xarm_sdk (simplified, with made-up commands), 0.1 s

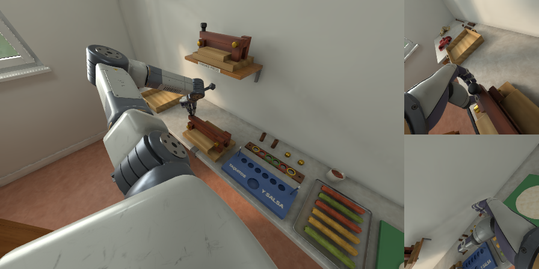R 521 -163 368, 26 96 -9, 92 -27 -27, 96, tips 15 -12 123, 21 106 124, 4 106 125, -13 107 122, -28 104 102. L 328 688 151, 3 2 -100, 10 -99 -2, 27, tips 16 -25 124, 24 -68 126, 6 -66 125, -10 -43 56, -22 -41 51. Base. Head 63 46. Camera 86 71 633, 31 62 -72, 89 -45 0
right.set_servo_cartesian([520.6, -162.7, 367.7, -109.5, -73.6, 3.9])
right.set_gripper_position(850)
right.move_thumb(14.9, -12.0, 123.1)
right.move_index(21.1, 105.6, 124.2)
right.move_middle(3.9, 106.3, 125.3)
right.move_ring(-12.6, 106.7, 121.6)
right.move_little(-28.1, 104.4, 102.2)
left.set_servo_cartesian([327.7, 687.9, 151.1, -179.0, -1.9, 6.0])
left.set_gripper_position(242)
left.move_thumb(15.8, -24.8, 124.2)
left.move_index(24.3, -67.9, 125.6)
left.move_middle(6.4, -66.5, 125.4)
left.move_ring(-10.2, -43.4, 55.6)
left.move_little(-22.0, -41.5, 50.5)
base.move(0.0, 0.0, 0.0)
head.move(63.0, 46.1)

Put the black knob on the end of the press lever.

right.set_servo_cartesian([521.0, -162.6, 367.8, -109.6, -73.6, 3.9])
left.set_servo_cartesian([328.1, 687.9, 150.1, -179.0, -2.0, -17.2])
left.set_gripper_position(102)
left.move_thumb(15.2, -33.4, 122.6)
left.move_index(23.4, -63.3, 124.6)
left.move_middle(6.4, -63.0, 124.4)
left.move_ring(-10.2, -40.4, 64.6)
left.move_little(-21.0, -39.5, 58.5)
head.move(62.9, 46.0)
